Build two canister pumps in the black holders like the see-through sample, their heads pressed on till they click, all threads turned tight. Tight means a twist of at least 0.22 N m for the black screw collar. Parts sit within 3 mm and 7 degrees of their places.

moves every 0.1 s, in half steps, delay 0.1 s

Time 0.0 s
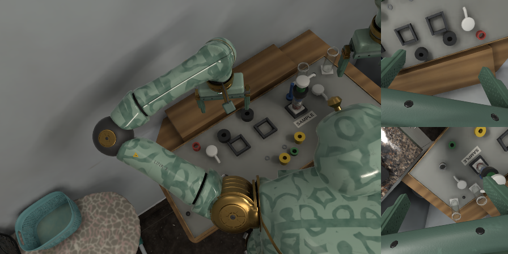C561 R575667364501600500400501504110e642629341 L487681357500600500400500503110e424641323

hold
R500494498 L500494498e500488494
R499480496e499476490 L499480496e501472489
R500464494e498458484 L501464496e503458487
R501452496502500500500e497448480 L501452496502500500500e505450488
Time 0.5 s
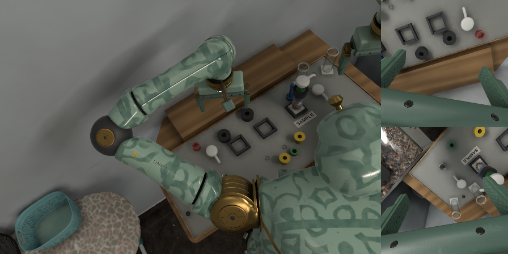C561 R575663364501600500400501504110e642624339 L487677357501600499400501503110e425636322

R501446498e493444479 L500444498e505446488
R500448498e494448483 L500450500e506450490
R500458500e495456487 L500460500e504456493
R500466502e498460490 L500464500e503460495
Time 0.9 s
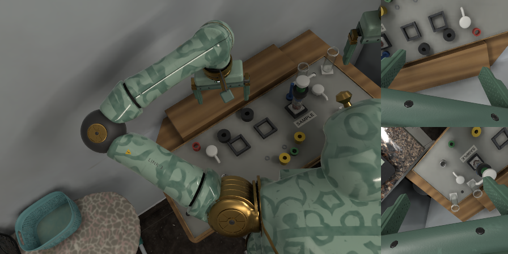C561 R575653363501600500400501504110e641615336 L487667357501600500400501503110e425627320

R500460500e497456488 L500458500e504456493
R500458500e495456489 L500460500e504454493
R500464500e498460492 L500466500e503458495
R500476502e499466496 L500476500e501464498
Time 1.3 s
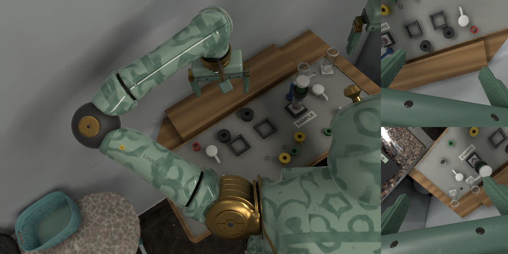C561 R575645364501600500400501504110e640605333 L487659357501600500400501503110e426617318

Re500482498 L500490502498500500500
R500500502
R500502502498500500500
hold
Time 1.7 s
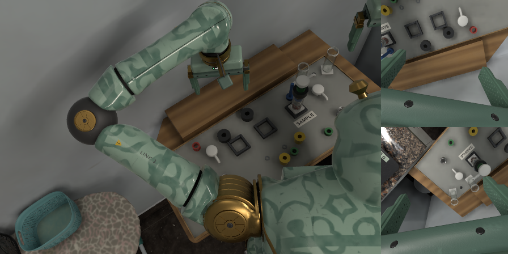C561 R575643364501600500400501504110e639601333 L487657357500600499400501503110e427613318

hold
B500500501
B499499507
B497497519
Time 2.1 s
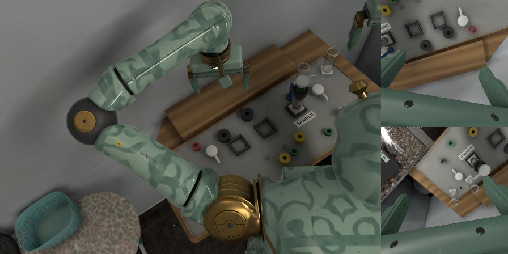C561 R575643364501600499400501503110e639601333 L487657357500600499400501503110e427613318

B495494534
B493492546
B491490556
B490489564
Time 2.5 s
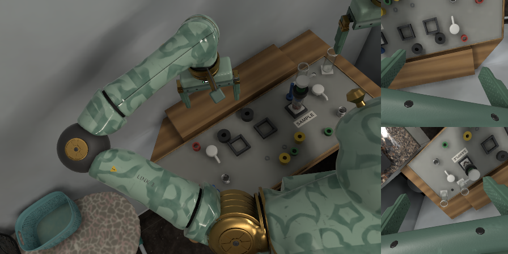C561 R565643364501600499401501489110e632601342 L478657345501600499401501489110e424613297

B490488570
B489487573
B489487572
B490488569
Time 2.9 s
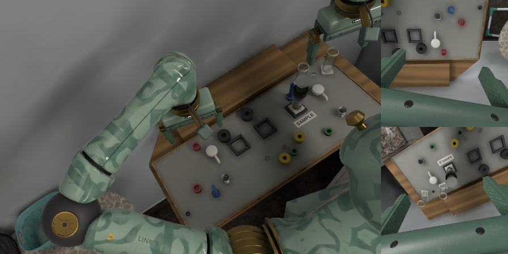C561 R550643362501600500404501471110e623601351 L469657326501600499404501470110e424613273

B491489563
B492491554
B493493543
B495495531
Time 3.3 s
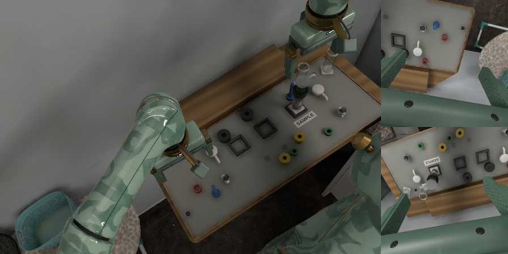C561 R536643356501600500412501452110e607601361 L463657305501600500412501452110e431613241

B497497517
hold
hold
hold
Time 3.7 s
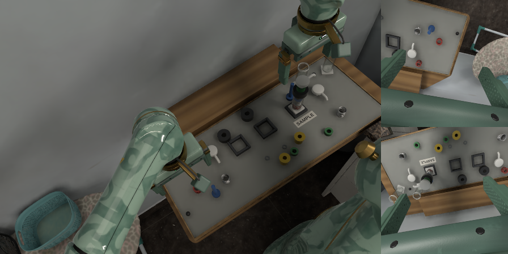C561 R534643355501600500414501450110e605601362 L463657302501600500414501450110e433613236

hold
R501498498
hold
hold
hold
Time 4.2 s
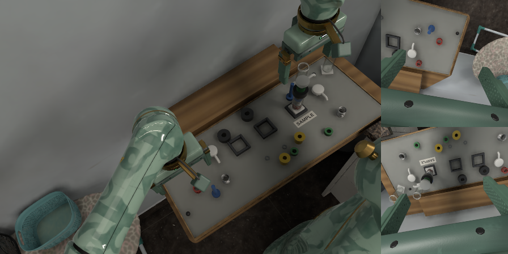C561 R534643355501600500413501450110e605601362 L463657302501600500414501450110e433613237

R500500498
R497504495496502501500
R493510489490504502500
R488516484485506506500e500512508
R483520480481508507500e500514508
